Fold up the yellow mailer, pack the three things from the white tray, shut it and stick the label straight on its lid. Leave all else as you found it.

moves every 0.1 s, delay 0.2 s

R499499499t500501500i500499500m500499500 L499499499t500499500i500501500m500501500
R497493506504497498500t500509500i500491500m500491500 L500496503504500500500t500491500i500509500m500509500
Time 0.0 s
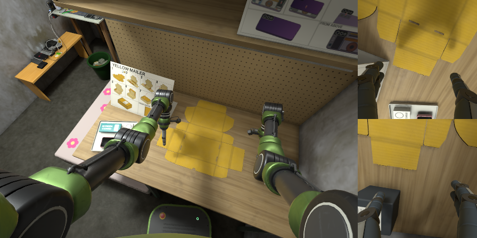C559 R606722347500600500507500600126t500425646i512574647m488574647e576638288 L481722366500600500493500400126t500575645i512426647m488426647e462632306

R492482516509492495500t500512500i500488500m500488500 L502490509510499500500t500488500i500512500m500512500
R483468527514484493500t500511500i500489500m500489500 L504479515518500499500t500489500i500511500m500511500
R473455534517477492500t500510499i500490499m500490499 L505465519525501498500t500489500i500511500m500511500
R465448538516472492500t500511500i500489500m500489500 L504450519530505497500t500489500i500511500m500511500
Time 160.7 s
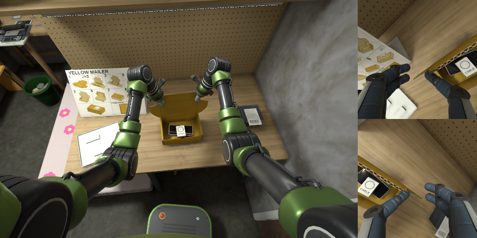C559 R530683399500593537561470574029t500476645i512522646m488523646e550627306 L470683390490593535578529445029t500523646i512477646m488478647e452640296

R500516498491498502500 L500517499491502496500
R500510498494499501500 L500512499493501497500
L500507499
hold
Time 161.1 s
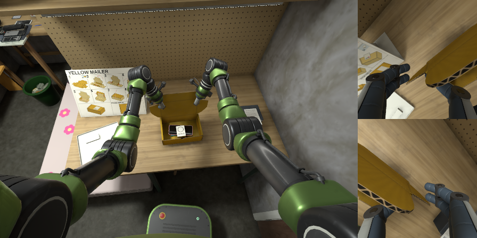C559 R529691398497597524558481580029t500476645i512522646m488523646e550618314 L470691390496597525577519439029t500524645i512477646m488478647e451637301

R500499498
hold
hold
hold
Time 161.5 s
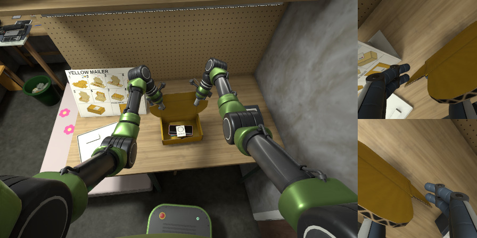C559 R529692398497597523558483580029t500476645i512522646m488523646e549617315 L470692390497597522577517439029t500524645i512477646m488478647e451637301

R501499498
R501499498499501501500 L500499499499499499500
R500498499497508502500 L501498499497491498500
R499497500494517503500 L501498500495483496500
R500497498495523504500 L501498499496477495500
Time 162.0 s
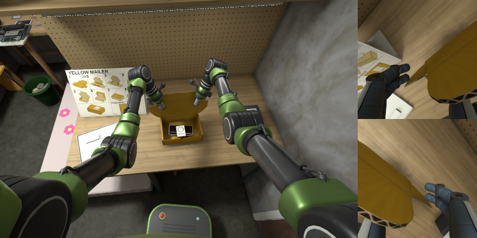C559 R529692398497597522559484579029t500476645i512522646m488523646e550616315 L470692390497598522578516439029t500524645i512477646m488478647e451636302

R501497496497525504500 L500498497498475495500
R501498493499525505500 L500498494500475495500
R501497492499526505500 L501497492501474495500
R501497490499527505500 L502497491501472495500
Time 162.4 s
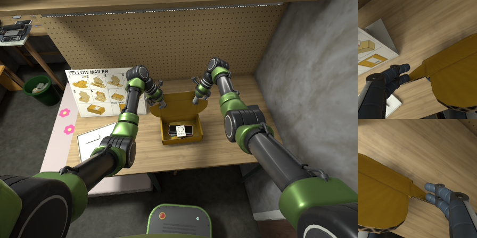C559 R530692398498598517578490562030t500476645i512522646m488523646e551619313 L470692389497599517592509462030t500524645i512477646m488477647e450638299

R500497491499529506500m500499500 L502497492501471494500
R500499490499530508500t500501500 L503498492501471493500
R500500490499529510500 L503500491502472491500
R499501489499526511500m500498500 L504501490502474489500
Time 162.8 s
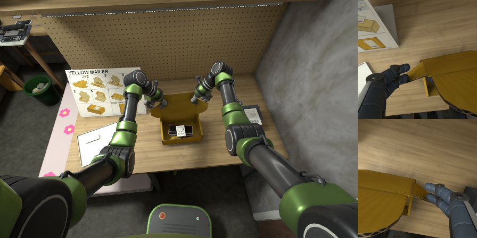C559 R530691396498599517594497534031t500475645i512522646m488524647e553628305 L471691387498599517600503494031t500524646i512477646m488476647e449643292

R498501489499523511500 L504501490502476489500
R497501489500520510500m500497500 L506501490503480489500
R496502489500516510500t500500501 L507502491503484490500m500502499
R494503489500511509500t500499501m500496500 L509503491503489491500m500503499
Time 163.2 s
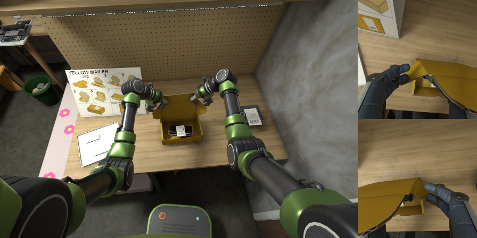C559 R529691393492598517600507507030t500477645i512522646m488525647e555634298 L472692385504598518598493521030t500524645i512477646m488476647e448646285

R492503489501506508500 L510503492503494493500
L508502494
R496502495t500499500m500496499 Lm500504499
R498501498500500501500m500495499 L502501498500500499500m500505499
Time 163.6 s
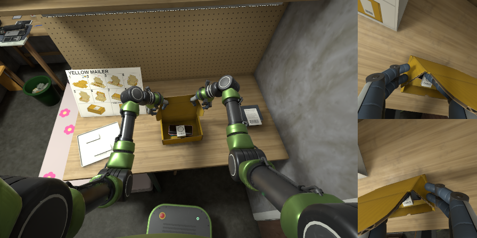C559 R527692390483597519598519491030t500476646i512522646m488524647e556639291 L475692382511597523592481535030t500524645i512477646m488475647e448649277

hold
hold
L500500499m500505500
R499500498t500504499i500498500m500496499 Lt500498500i500502500m500502500
